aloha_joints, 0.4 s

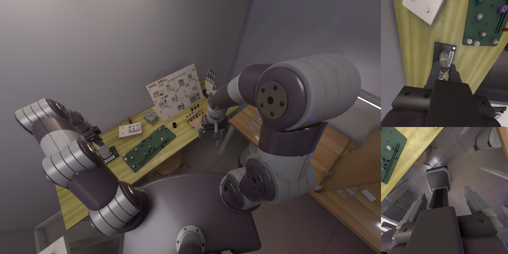R joints -9 -1 16 129 0 36 9, 317 -149 1115, 0 0 -100, 0 -100 0, 94. L joints 36 52 14 77 0 37 -95, 445 466 943, -1 0 -100, -86 -51 1, 25. Torso joints 811. Base. Camera 11 -8 1673, 53 -8 -84, -14 -99 0
[0.623, 0.908, 0.245, 1.349, -0.003, 0.645, -1.661, 0.27, -0.151, -0.019, 0.275, 2.256, 0.000, 0.630, 0.151, 1.00, 0.811, 0.000, 0.000, 0.000]

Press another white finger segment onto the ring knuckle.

[0.600, 0.834, 0.244, 1.398, -0.002, 0.671, -1.639, 0.27, -0.150, -0.019, 0.276, 2.256, 0.000, 0.629, 0.150, 1.00, 0.811, 0.000, 0.000, 0.000]
